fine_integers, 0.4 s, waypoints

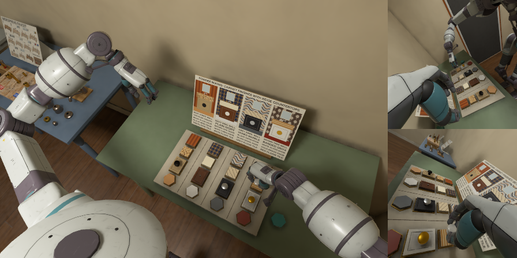R 542 -153 109, 0 0 -100, 50 87 0, 19, tips 21 40 153, 35 78 154, 8 79 154. L 563 378 407, 0 0 -100, -6 100 0, 46, tips 21 -24 153, 33 -91 155, 9 -91 154. Base. Camera 160 -197 1143, 41 35 -84, 49 -86 -13
54164,-15253,10935,-8122,-30336,32,1851,2145,3981,15297,3474,7839,15446,849,7904,15422,56328,37769,40741,1007,-31391,24,4634,2091,-2441,15318,3320,-9117,15481,920,-9112,15396,0,0,0

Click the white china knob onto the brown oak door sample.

50068,556,10858,-8106,-30352,-26,358,2445,6381,14497,3213,6444,14991,802,6640,14935,56326,37777,40740,1009,-31398,36,4661,2109,-2387,15311,3320,-9175,15483,873,-9097,15402,-18,-3,0
